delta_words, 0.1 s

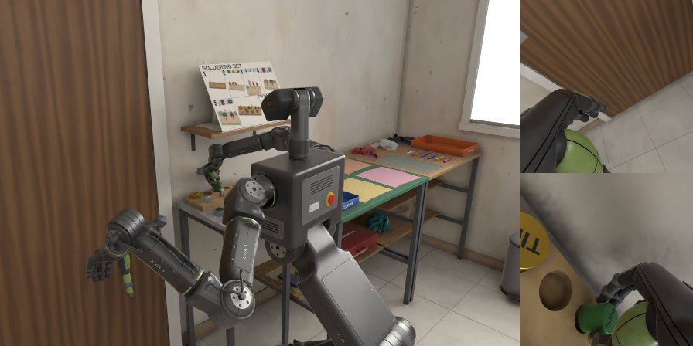R -204 653 1835, 32 90 29, -69 2 72, 30, tips 15 23 124, 24 68 126, 6 68 125, -10 42 57, -22 41 52. L -360 587 906, 0 100 0, 75 0 -67, 96, tips 15 12 123, 21 -106 124, 4 -106 125, -13 -107 122, -28 -104 102. Base. Camera 711, 0 31 95, 100 0 0

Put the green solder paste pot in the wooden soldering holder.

R right 1 down 3 close 15t500507499i499495499m500497499r500500500l500500500 L right 0 tipaway 0 B500500500
